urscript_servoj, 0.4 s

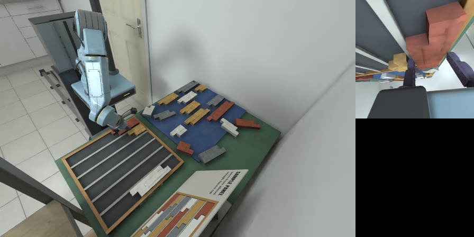R joints 3 39 -21 113 34 64 12, 505 -62 38, 1 47 -88, -100 1 0, 60. Torso joints 498. Camera 1012 -289 700, -43 52 -74, 72 69 7
servoj([0.0566, 0.6782, -0.3703, 1.9770, 0.5919, 1.1109, 0.2149])
rq_move(42)
set_torso([0.498])

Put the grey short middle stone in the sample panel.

servoj([0.0149, 0.6312, -0.3935, 1.9730, 0.5545, 1.1277, 0.2810])
